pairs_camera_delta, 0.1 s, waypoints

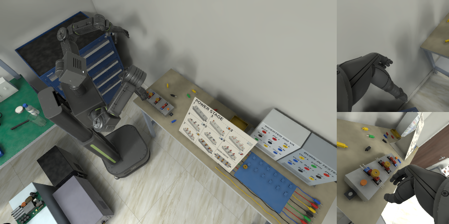R -183 -119 1342, 6 47 88, 83 46 -31, 34, tips 12 16 104, 18 63 106, 3 63 105, -10 63 102, -24 65 92. L -330 -518 1321, 6 47 88, -83 51 -21, 81, tips 13 10 103, 18 -89 104, 3 -90 105, -11 -90 102, -24 -88 86. Base. Camera 1211, -7 -47 -88

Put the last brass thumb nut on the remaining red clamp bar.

R: position x=+0 y=+0 z=+0 grip=+1 thumb thumb_x=+0 thumb_y=+0 thumb_z=+0 index index_x=+1 index_y=+0 index_z=-1 middle middle_x=+0 middle_y=+1 middle_z=+0 ring ring_x=+0 ring_y=+0 ring_z=+0 little little_x=+0 little_y=+0 little_z=+0 | L: position x=+0 y=+0 z=+0 rotation rx=+0.1 ry=+0.0 rz=+0.0 | base forward=+1 left=-20 turn_left=+0.3
